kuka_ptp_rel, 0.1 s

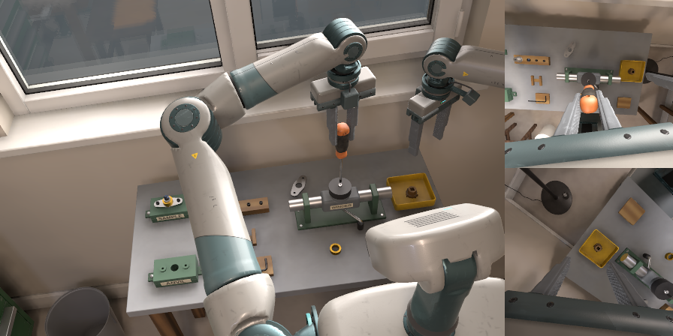R joints 106 37 -101 94 -78 88 -155, 642 -217 182, 0 0 -100, -50 87 0, 78. L joints 109 16 -85 89 108 -100 -93, 585 12 305, 0 0 -100, 20 -98 0, 31. Torso joints 624. Base. Camera -235 191 1151, 67 3 -74, -8 -99 -11

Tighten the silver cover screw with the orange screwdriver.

L: PTP_REL {A1 0.83, A2 0.15, A3 -1.21, A4 -0.02, A5 0.82, A6 1.00, A7 10.31}
L: GRIP(21.6)
